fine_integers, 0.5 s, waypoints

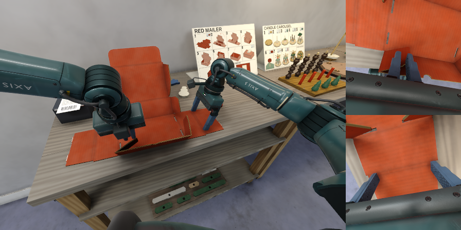R 516 -254 17, 0 27 -96, 100 1 0, 110. L 432 20 81, 31 -6 -95, 0 -100 6, 12. Base. Camera 108 -22 409, 74 -21 -64, -28 -96 0
51645,-25395,1664,-20720,-20839,-2819,11000,43207,2033,8091,30450,70,4857,1196,0,0,0

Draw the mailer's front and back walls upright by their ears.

51700,-25483,-197,-20799,-20922,-2820,11000,51690,5683,11656,30286,60,8010,3500,-14,-1,-1
